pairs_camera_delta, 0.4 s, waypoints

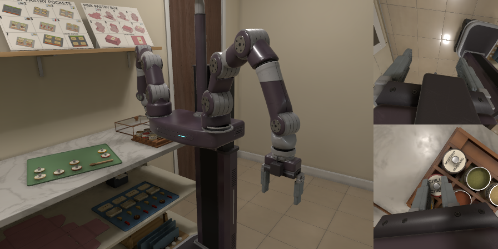R -168 6 1706, 47 85 26, 5 26 -96, 24. L 290 213 827, 4 96 28, -71 -17 69, 94. Base. Camera 542, -4 -96 -27

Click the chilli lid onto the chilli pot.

R: position x=-8 y=-17 z=-11 rotation rx=-0.2 ry=-2.3 rz=-0.6 grip=+1 | L: position x=+0 y=+0 z=+0 | base forward=+0 left=+0 turn_left=+0.0
